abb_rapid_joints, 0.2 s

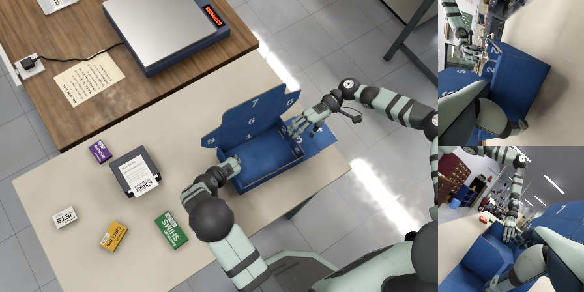R joints 89 41 54 66 -14 -69 -88, 519 -149 79, -23 53 -81, 10 85 52, 81, tips 13 -6 104, 18 87 105, 3 88 105, -11 88 102. L joints 117 11 1 97 -38 -2 -97, 540 111 26, 39 -5 -92, -4 100 -7, 30, tips 13 -18 105, 18 -61 106, 4 -60 105, -10 -61 102. Torso joints 745. Base. Camera 211 340 1210, 32 -19 -93, -45 -89 3
T_ROB_R: MoveAbsJ [89.5,41.3,54.2,65.9,-14.3,-69.0,-88.4], vmax, fine, tool0;
T_ROB_R: g_MoveTo 80.6;
T_ROB_R: Set_thumb [13.3,-6.0,104.4];
T_ROB_R: Set_index [17.6,87.1,104.9];
T_ROB_R: Set_middle [3.3,87.8,105.2];
T_ROB_R: Set_ring [-10.7,88.4,102.1];
T_ROB_L: MoveAbsJ [117.3,10.5,1.0,96.9,-37.7,-1.9,-96.9], vmax, fine, tool0;
T_ROB_L: g_MoveTo 30.2;
T_ROB_L: Set_thumb [12.5,-17.9,104.7];
T_ROB_L: Set_index [17.8,-60.9,105.8];
T_ROB_L: Set_middle [3.8,-60.4,105.1];
T_ROB_L: Set_ring [-10.5,-60.8,102.4];
Set_torso [744.6];
Set_base [0.0,0.0,0.0];

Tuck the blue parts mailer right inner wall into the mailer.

T_ROB_R: MoveAbsJ [93.6,48.2,50.8,72.1,-15.6,-63.4,-90.5], vmax, fine, tool0;
T_ROB_R: g_MoveTo 62.5;
T_ROB_R: Set_thumb [12.3,5.0,104.4];
T_ROB_R: Set_index [17.6,78.1,104.9];
T_ROB_R: Set_middle [3.3,77.8,105.2];
T_ROB_R: Set_ring [-10.7,78.4,102.1];
T_ROB_L: MoveAbsJ [118.5,12.6,1.1,94.4,-40.2,-9.5,-94.8], vmax, fine, tool0;
T_ROB_L: g_MoveTo 29.6;
T_ROB_L: Set_thumb [12.7,-18.0,104.7];
T_ROB_L: Set_index [17.8,-60.8,105.8];
T_ROB_L: Set_middle [3.8,-60.6,105.1];
T_ROB_L: Set_ring [-10.4,-60.4,102.5];
